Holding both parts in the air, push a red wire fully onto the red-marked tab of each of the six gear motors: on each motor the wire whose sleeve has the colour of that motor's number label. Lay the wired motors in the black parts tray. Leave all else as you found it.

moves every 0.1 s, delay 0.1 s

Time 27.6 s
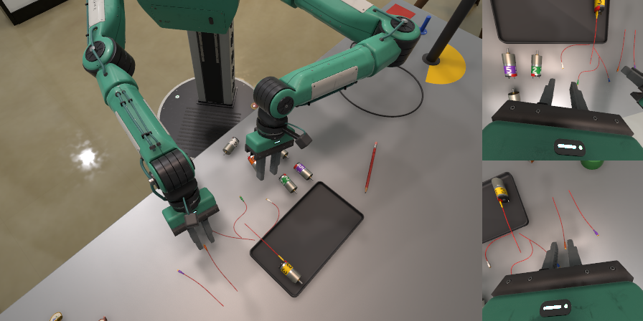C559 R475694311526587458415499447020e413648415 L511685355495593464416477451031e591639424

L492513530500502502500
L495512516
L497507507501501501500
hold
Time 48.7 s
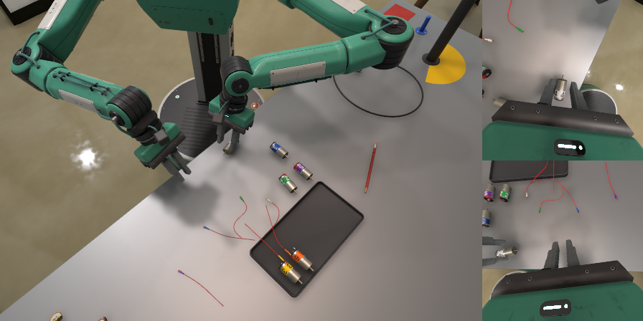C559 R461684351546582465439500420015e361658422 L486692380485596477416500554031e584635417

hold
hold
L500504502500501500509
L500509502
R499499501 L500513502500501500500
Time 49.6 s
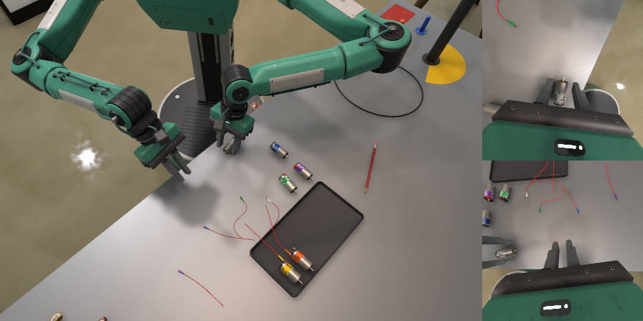C559 R461684351546582465440500420015e361658422 L486698381485596477417500556040e584638417

L499504501
hold
hold
hold
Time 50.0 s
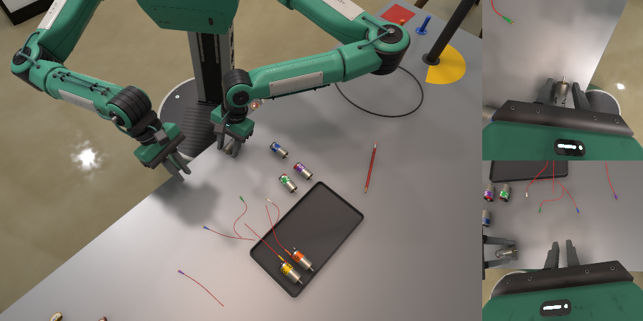C559 R461684351546582465440500420015e361658422 L486702381485596477417500556040e584639417

L499499501500500500460
hold
hold
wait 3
R508500500 L499492501
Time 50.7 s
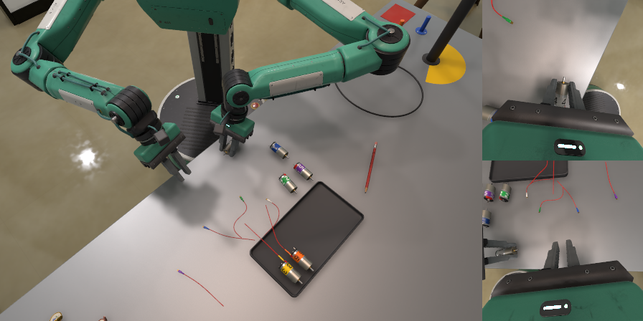C559 R461684351546582465439500420015e361658422 L486702381485596477417500556024e584639417

R519501498 L500484501
R532501497e530496490 L502476502
R541501495e537494489 L503471503
R545500495 L506470505
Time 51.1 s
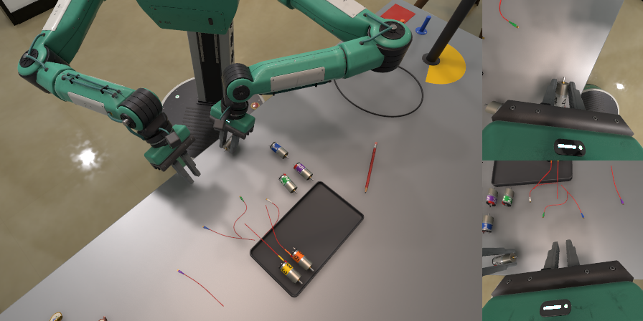C559 R469685350546582466440500420015e368657419 L486696381484596477417500556024e585637418

R545500495 L509472506
R545499494499500500500 L512471508
R544500494 L516472510
R545502495 L521473512
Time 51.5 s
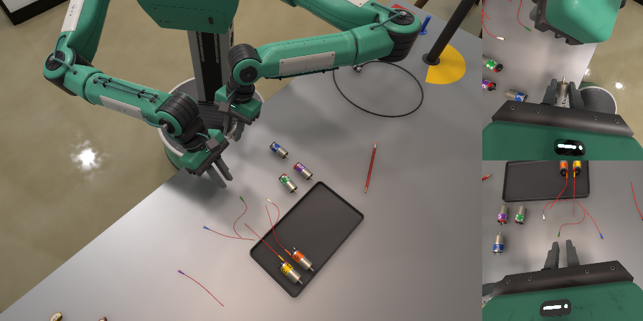C559 R489685347546582466440500420015e387655415 L490683383484596477417500556024e588631421

R545504495 L525475515
R540509495e546495502 L527482516
R534513496499500500500 L527490516e523499528
R520514498 L518499511e515499520
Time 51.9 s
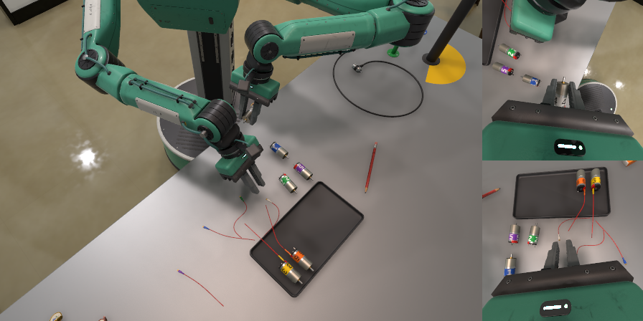C559 R509688344545582466440500420015e408653415 L501673389484596477417500556024e598629432

R508513500 L508506506
R501508499 L501505502
hold
hold
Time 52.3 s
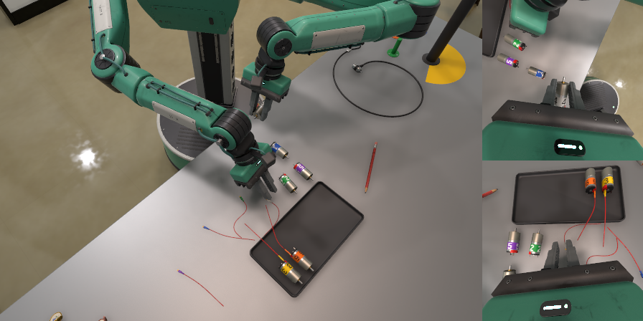C559 R515694343545582465440499420015e415655417 L507674392485596477417500556024e602629437

hold
R498502500500500499500
R498507499499501498500
R499510499499501498500 L499499501
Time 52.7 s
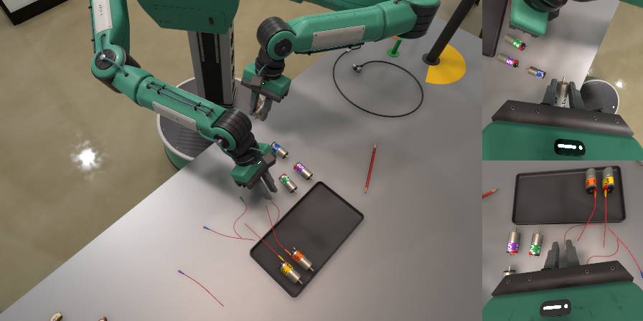C559 R515694343546582465440500420015e415655417 L507674392485596477417500556024e602629437

R500511500499501498500
R500510501
R499509501499500499500
R499506501
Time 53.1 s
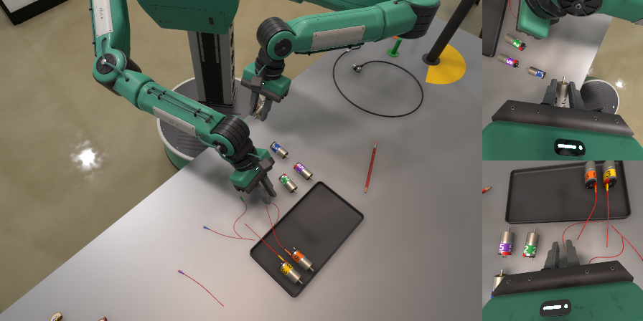C559 R515700342547580464439500421015e414659417 L507675392485596477417500556024e602629437

R499503501
hold
hold
R499501501500500500485
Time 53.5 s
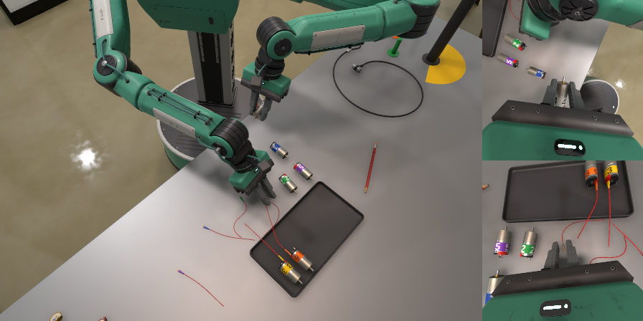C559 R515701342548580463439500421015e414660418 L507674392485596477417500556024e602629437

hold
hold
hold
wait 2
R499490501 L499497500
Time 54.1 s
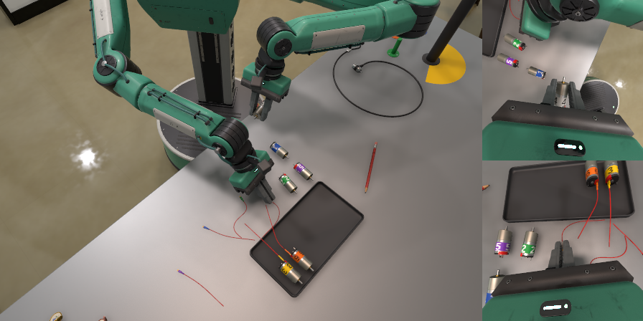C559 R515701342548580463439500421004e414660418 L507674392485596477417500556024e602629437

R498479502499499500500 L499496499500500501500
R497467505497494499500 L499494498502500502500
R495463506494489497500 L500493497504499504500
R492470505493486496500 L502494497505498505500
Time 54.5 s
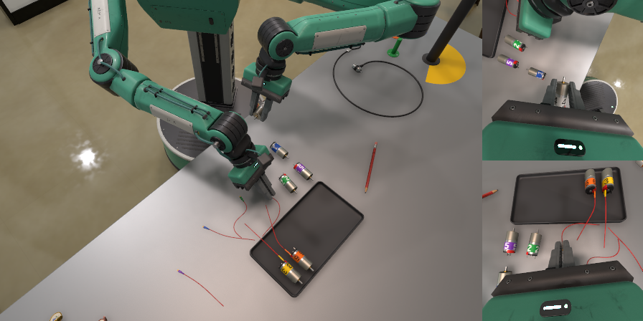C559 R515693343550579463442499419004e412658417 L507673391483596479417498556024e602629437

R490478503492484496500e479499498 L504495499505498505500
R487483502492484496500 L508494500505498505500
R482485502492484495500 L512493501505498505500
R477487503492484495500 L517494500505498506500
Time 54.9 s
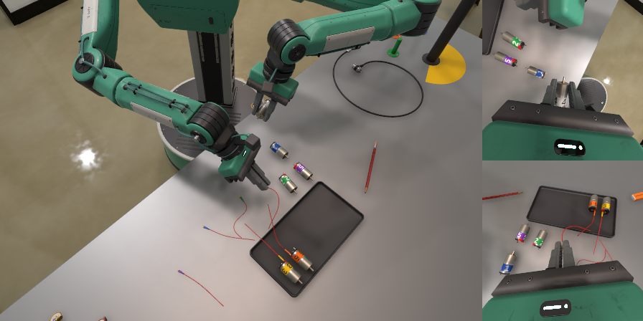C559 R510683344562571467461491408004e401657415 L509671389476596486416487553024e604629441

R474489504492485496500 L520495498506498505500
R472489507492485496500 L522496495506498505500
R472489511492485496500 L522497492505498505500
R473490516492485496500 L520499487505498505500
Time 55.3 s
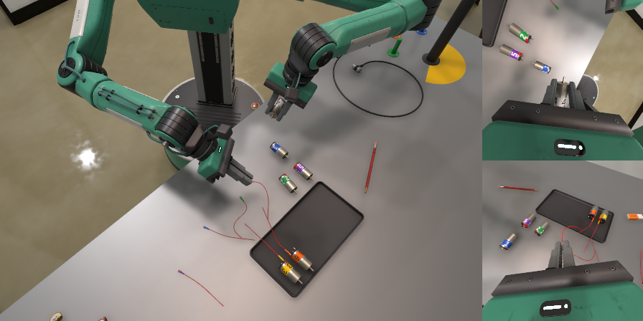C559 R500678346573563475483481403004e388662417 L518669388468595493416475548024e608631448

R476489520493484496500 L517500482505499505500
R483488523493484496500 L511502478505499505500
R490488526492484496500 L504504476505498505500
R498489528492484496500 L496505476505498505500
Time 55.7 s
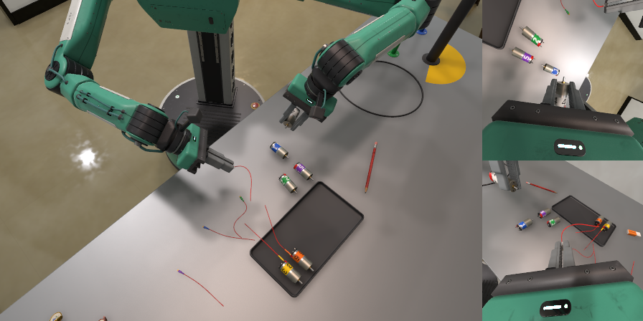C559 R490673354582556486504469405004e377668420 L525670380460592500418464544024e609633449

R505488527492484495500 L489505476505498505500
R512489525492484495500e507504500 L482504477505498505500e484500474
R518491523492484496500 L477504480505498505500e483499474
R522492519492485496500 L475503485505498505500
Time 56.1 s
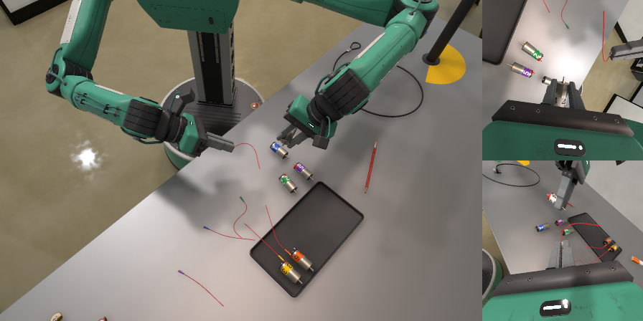C559 R491668365587549500524456413004e376671422 L521673369453588507420454538024e603633439

R524493517492485496500 L473503488505497505500
R522496513492485496500 L475502490505497505500
R520497511492484496500 L476502493505498506500
R517498509492484496500 L481501494505498506500
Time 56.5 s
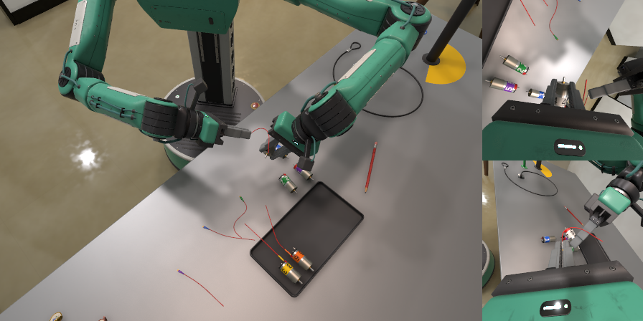C559 R502666372588545515540444427004e386672420 L510675363446583512422445531024e597634430

R514499508491484496500 L485500496505498506500
R511501507492486496500 L490499497505498505500
R508502507493487496500 L493499497505498505500
R507504506495490497500 L496499500
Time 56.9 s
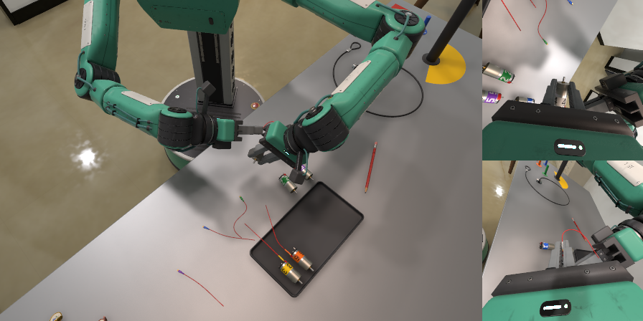C559 R508666375586542530551433446004e397671419 L504675360439577517427436524024e593637426

R506505504497495499500 L500499502501500502500
R503503502498498500500 L501498502501500501500
hold
hold
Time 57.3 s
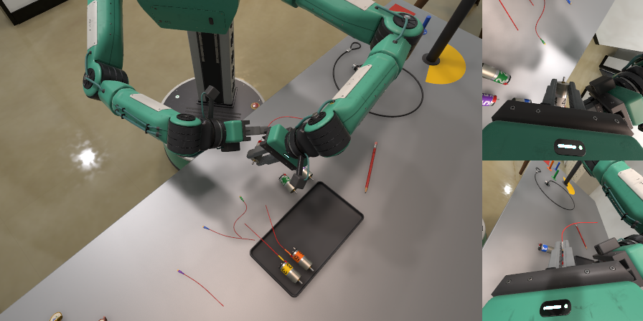C559 R511668376584541536555429455004e402671419 L503675360436574519429433521024e593638426

hold
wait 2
L499499502
hold
hold
